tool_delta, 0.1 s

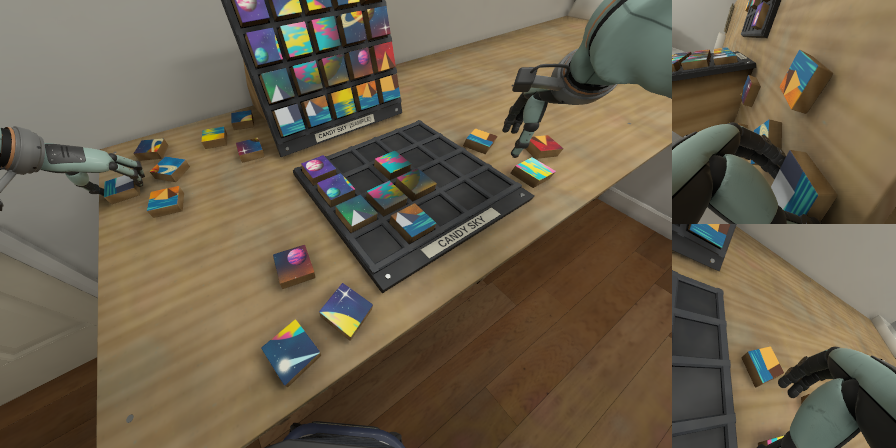R 302 252 378, 0 100 -1, 28 1 96, 61, tips 12 2 104, 18 76 106, 3 76 106. L -420 315 346, -16 94 30, -88 0 -48, 46, tips 13 -8 105, 17 -66 105, 4 -67 105. Base. Head 4 32. Camera 333, -2 79 61, 100 3 0

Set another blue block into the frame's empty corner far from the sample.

R504518500499500509501t500500500i500500500m500500500 L500500500500500500485t501483498i500509498m500506499 B500500500 E500500
